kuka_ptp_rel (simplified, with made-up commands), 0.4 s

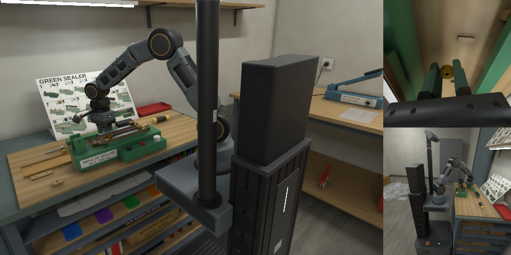R joints -31 26 100 0 55 -71, 455 241 66, -1 0 -100, 98 21 -1, 22. Torso joints 430. Base. Camera -452 576 467, 68 -62 -39, -68 -74 -2

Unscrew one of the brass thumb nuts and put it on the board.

PTP_REL {A1 0.23, A2 3.40, A3 1.66, A4 0.17, A5 -5.37, A6 11.68}
GRIP(35.9)
